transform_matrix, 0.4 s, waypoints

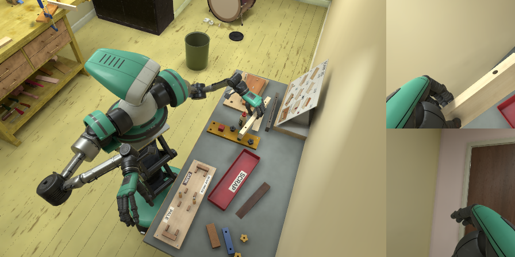R 480 -298 480, 81 -14 -57, 32 -71 63, 96, tips 15 -12 123, 21 106 124, 4 106 125, -13 107 122, -28 104 102. L 387 467 263, 31 5 -95, -94 -13 -32, 19, tips 15 -29 124, 21 -64 125, 4 -64 125, -13 -64 122, -28 -62 109. Base. Camera 818 -391 1375, -43 41 -81, 68 73 0
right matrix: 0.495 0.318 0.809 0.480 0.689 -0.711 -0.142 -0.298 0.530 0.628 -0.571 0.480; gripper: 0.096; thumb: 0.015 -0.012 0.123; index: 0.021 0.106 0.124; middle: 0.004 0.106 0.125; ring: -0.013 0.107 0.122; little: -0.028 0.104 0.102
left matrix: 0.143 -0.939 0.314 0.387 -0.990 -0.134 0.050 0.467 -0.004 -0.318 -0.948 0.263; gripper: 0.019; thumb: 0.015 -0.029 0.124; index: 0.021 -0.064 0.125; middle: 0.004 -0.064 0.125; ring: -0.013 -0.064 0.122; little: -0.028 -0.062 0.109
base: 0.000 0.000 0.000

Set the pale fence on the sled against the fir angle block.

right matrix: 0.495 0.317 0.809 0.479 0.689 -0.711 -0.143 -0.297 0.529 0.628 -0.570 0.481
left matrix: 0.143 -0.938 0.316 0.386 -0.990 -0.135 0.047 0.468 -0.002 -0.319 -0.948 0.263; gripper: 0.005; thumb: 0.013 -0.047 0.118; index: 0.020 -0.055 0.122; middle: 0.004 -0.060 0.124; ring: -0.013 -0.062 0.121; little: -0.028 -0.061 0.109
base: -0.029 0.080 0.150
